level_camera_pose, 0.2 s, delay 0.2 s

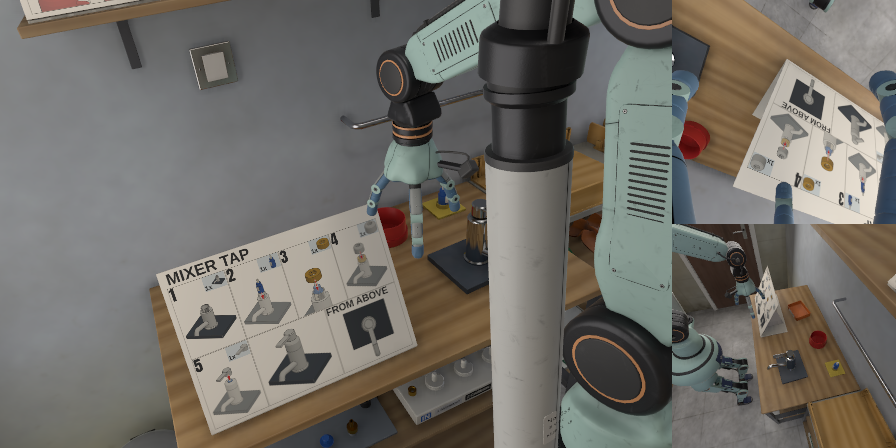R 82 474 690, 0 100 0, -90 0 -44, 142, tips 0 -82 147, 71 41 147, -71 41 147. Base. Camera 777, -6 56 83, 99 11 0
R520618423500600500410500456142t500500500i500500500m500500500 B500500500

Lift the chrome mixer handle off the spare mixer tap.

R521618423500600500410500456142 B527522479
